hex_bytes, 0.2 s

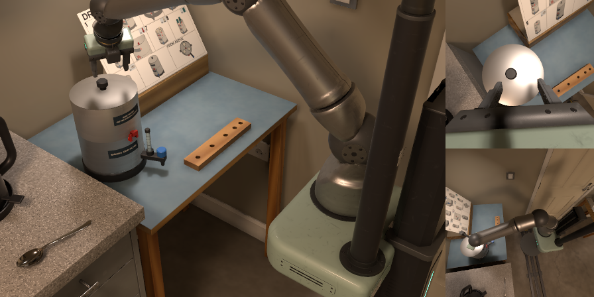R -298 702 1241, -16 91 38, 92 0 39, 70. Base. Camera 1809, -1 61 79, 100 1 0

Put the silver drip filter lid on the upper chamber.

68195F70F8008008005D0800800800
